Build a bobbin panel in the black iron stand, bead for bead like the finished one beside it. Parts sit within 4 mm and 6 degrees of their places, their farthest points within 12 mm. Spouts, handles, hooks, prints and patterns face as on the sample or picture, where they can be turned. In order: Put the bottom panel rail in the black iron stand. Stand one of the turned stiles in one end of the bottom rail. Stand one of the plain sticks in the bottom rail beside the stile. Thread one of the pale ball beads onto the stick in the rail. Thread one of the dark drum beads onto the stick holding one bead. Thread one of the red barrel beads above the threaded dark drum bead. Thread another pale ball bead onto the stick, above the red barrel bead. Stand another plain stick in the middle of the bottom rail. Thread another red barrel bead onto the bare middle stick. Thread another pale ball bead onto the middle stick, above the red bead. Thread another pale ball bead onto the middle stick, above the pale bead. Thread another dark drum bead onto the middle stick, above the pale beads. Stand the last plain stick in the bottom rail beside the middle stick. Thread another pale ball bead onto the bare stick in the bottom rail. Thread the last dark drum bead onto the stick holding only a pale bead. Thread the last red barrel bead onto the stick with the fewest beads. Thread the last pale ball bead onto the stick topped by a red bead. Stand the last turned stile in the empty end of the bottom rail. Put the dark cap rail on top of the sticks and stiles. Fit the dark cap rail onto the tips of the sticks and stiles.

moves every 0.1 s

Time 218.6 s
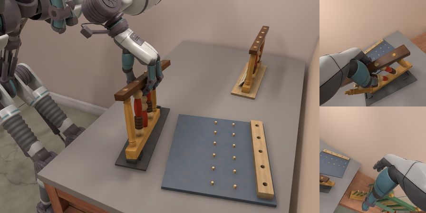C535 R451530357500600500589500454119t521486652i530630654m506630655e349554342 L485607430498600502404498527017t523463655i535426655m509425655e512542539

L502501497501502501500
L502501497501502501500
L502501497501502502500
L502501497501502502500
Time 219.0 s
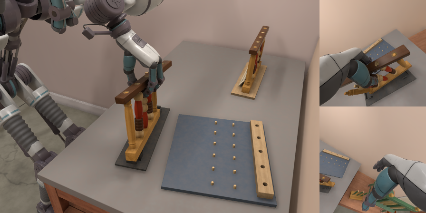C535 R451530357500600500589500454119t521486652i530630654m506630655e349554342 L486607429496600504404495529017t523463655i535425655m509425655e512543539

L502501497501502502500
L502501497502502501500
L502501497502501501500e500499498
L502501497501501502500e499498498
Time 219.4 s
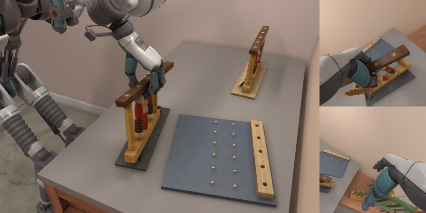C535 R451530357500600500589500454119t521486652i530630654m506630655e349553342 L487608428493599508405491531017t523463655i535425655m509425655e512543537

L502501498501502502500
L502500498
L501499499
L500499500500500500500
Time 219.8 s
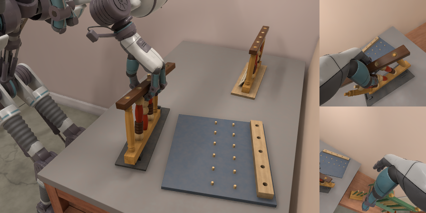C535 R451530357500600500589500454119t521486652i530630654m506630655e349554342 L487609427491599510406489532017t523463655i535425655m509425655e512543537

hold
L500499500
hold
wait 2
L500499500500501501500
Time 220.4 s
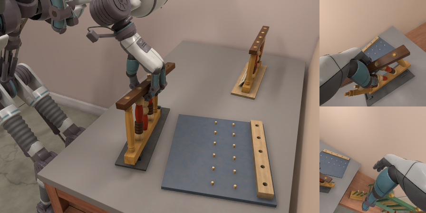C535 R451530357500600500589500454119t521486652i530630654m506630655e349554342 L487609427491599510406488532017t523463655i535426655m509425655e512543537

L500500499
L501500499500502501500
L501500498500502501500
L500500498501502501500
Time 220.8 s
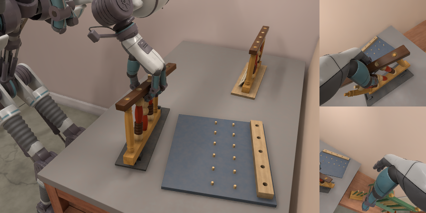C535 R451530357500600500589500454119t521486652i530630654m506630655e349554342 L488609426489599512407486534017t523463655i534425655m509425655e512544537

L500500498
L500500499501501501500
L500500499500501501500
L500500499500501501500
